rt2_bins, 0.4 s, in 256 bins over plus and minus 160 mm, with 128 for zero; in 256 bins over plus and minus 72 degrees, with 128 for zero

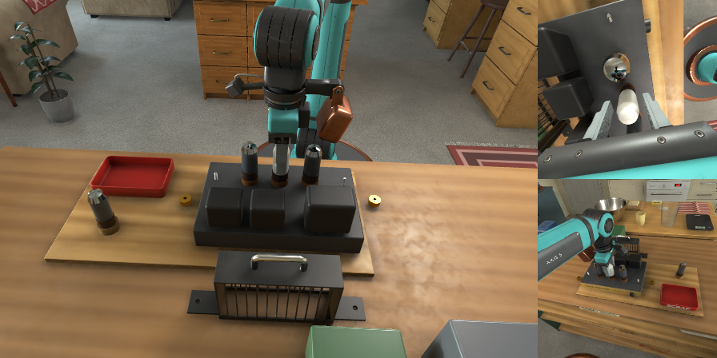R 596 -43 121, 0 1 -100, -98 -18 0, 50. Base. Camera 1117 36 547, -72 -14 -68, -21 98 2

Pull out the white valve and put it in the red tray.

0 128 128 128 128 128 128 232 128 128 128
